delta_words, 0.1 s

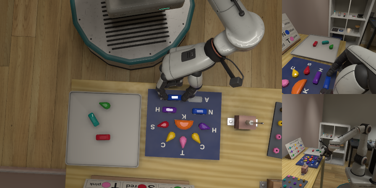R 102 972 61, -4 85 -52, -100 0 8, 21, tips 20 37 177, 21 97 178, 9 64 89, -14 61 79, -31 60 72. Base. Camera 1011, 0 100 7, 100 0 0

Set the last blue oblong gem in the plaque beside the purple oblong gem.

R down 4 close 15t502510498i501491498m500500500r500500500l501500500 B500500500
